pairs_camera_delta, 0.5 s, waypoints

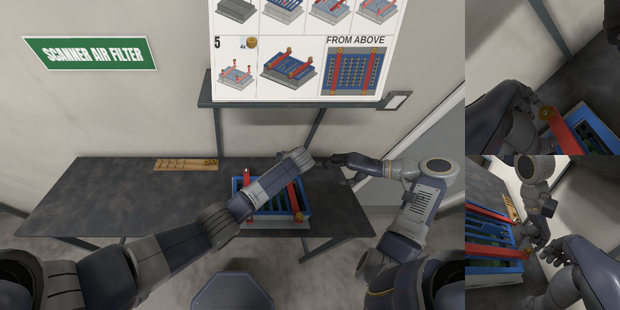R 376 75 603, -31 45 84, -76 -65 7, 65, tips 15 7 124, 21 86 126, 4 87 125, -12 87 122, -28 89 109. L 234 67 718, 2 66 75, -15 75 -65, 32, tips 15 -14 124, 15 -79 125, 7 -44 74, -10 -40 66, -22 -39 60. Base. Head 0 49. Camera 685, 0 -66 -75

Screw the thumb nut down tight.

R: position x=+0 y=+0 z=+0 grip=-1 thumb thumb_x=+0 thumb_y=+0 thumb_z=+0 index index_x=+0 index_y=+0 index_z=+0 middle middle_x=+0 middle_y=+0 middle_z=+0 ring ring_x=+0 ring_y=+0 ring_z=+0 little little_x=+0 little_y=+0 little_z=+0 | L: position x=+0 y=+0 z=+0 grip=-9 thumb thumb_x=+0 thumb_y=-9 thumb_z=+0 index index_x=+0 index_y=+2 index_z=+0 middle middle_x=+0 middle_y=+0 middle_z=+0 ring ring_x=+0 ring_y=+0 ring_z=+0 little little_x=+0 little_y=+0 little_z=+0 | base forward=+0 left=+0 turn_left=+0.0
